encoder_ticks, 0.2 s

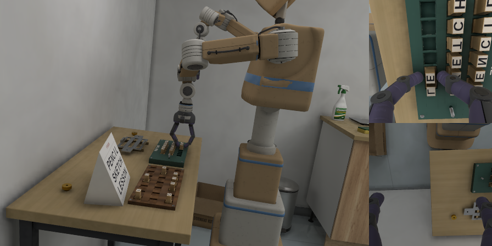R joints 120 28 -101 112 -83 25 83, 354 -206 307, 0 0 -100, 0 100 0, 126, tips 0 -74 146, 0 74 147. L joints 80 3 -110 84 -68 -8 -5, 348 88 43, 0 0 -100, 100 8 0, 19, tips 0 17 146, 0 -18 147. Torso joints 634. Base. Camera 170 1370 443, 13 -96 -23, -98 -16 11
3410,2367,901,3318,1098,2335,2988,126,0,-74,146,0,74,147,2958,2083,795,2999,1270,1958,1994,19,0,17,146,0,-18,147,634,0,0,2048

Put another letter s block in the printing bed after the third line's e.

3408,2367,900,3319,1099,2333,2989,126,0,-74,146,0,74,147,2996,2109,808,3062,1249,1973,2027,20,0,18,147,0,-18,147,635,0,0,2048
